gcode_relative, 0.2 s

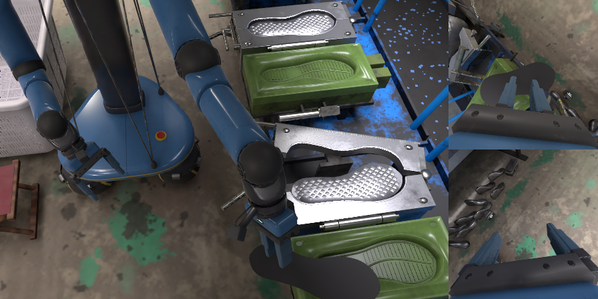R 482 12 632, 44 45 -78, 70 -71 -1, 94. L 830 411 873, 45 15 -88, -76 -45 -46, 30. Camera 1068 266 1661, -53 8 -84, 15 99 0

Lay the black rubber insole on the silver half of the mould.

T2 G91 G1 X-1.7 Y-5.8 Z5.4 A12.9 B7.7 C-14.7 S69.7
